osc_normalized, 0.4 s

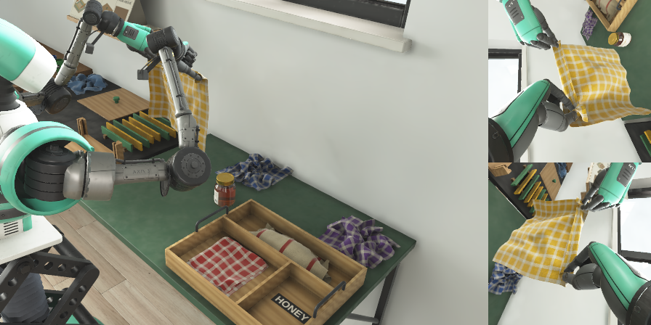R 563 -69 421, 68 -22 -70, 31 95 0, 0, tips 15 41 125, 17 54 126, 7 45 63, -10 43 56, -22 42 51. L 561 148 421, 67 22 -71, -31 95 0, 0, tips 16 -40 123, 17 -55 124, 7 -45 63, -10 -42 56, -22 -42 51. Base. Camera -236 -1032 888, 62 58 -52, 70 -71 5

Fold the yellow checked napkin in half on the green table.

[-0.136, -0.014, -0.052, 0.026, 0.099, 0.021, 1.00, 0.000, 0.000, 0.000, 0.000, 0.000, 0.000, 0.000, 0.000, 0.000, 0.000, 0.000, 0.000, 0.000, 0.000, 0.000, -0.134, -0.024, -0.054, -0.029, 0.104, -0.027, 1.00, 0.000, 0.000, 0.000, 0.000, 0.000, 0.000, 0.000, 0.000, 0.000, 0.000, 0.000, 0.000, 0.000, 0.000, 0.000, 0.000, 0.000, 0.000]
